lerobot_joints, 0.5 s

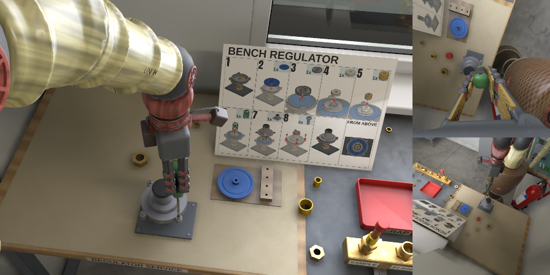R joints 14 -12 32 117 1 42 -120, 400 -93 258, 0 0 -100, -96 -27 -1, 30. Torso joints 253. Camera -37 -179 950, 61 4 -79, 7 -100 1
{"j1.pos": 14.5, "j2.pos": -11.9, "j3.pos": 32.4, "j4.pos": 117.5, "j5.pos": 0.5, "j6.pos": 41.7, "j7.pos": -120.5, "grip.pos": 23, "t1.pos": 253.3}

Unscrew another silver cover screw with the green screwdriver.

{"j1.pos": 14.4, "j2.pos": -12.6, "j3.pos": 32.3, "j4.pos": 117.9, "j5.pos": 0.4, "j6.pos": 41.6, "j7.pos": -115.3, "grip.pos": 16, "t1.pos": 253.3}
